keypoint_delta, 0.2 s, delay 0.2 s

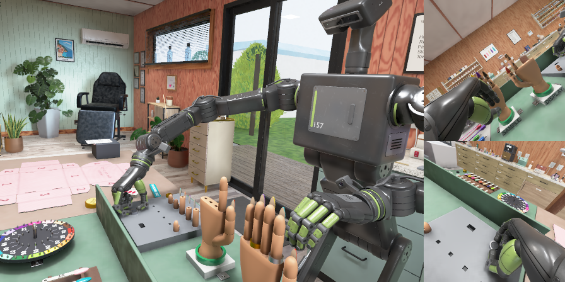R -199 382 725, 25 94 -25, -68 -2 -73, 9, tips 18 28 106, 18 61 108, 6 43 74, -10 40 66, -22 39 60. L 173 278 466, -63 75 -20, 71 66 24, 8, tips 15 -36 124, 21 -58 125, 4 -58 125, -12 -58 122, -28 -60 109. Camera 1218, 1 21 98, 100 -6 0

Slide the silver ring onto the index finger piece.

R501494500494500494507501508t500505498i501495497m500500495r500500495l501501496 L500500500497497499503503501t500500500i500500500m500500501
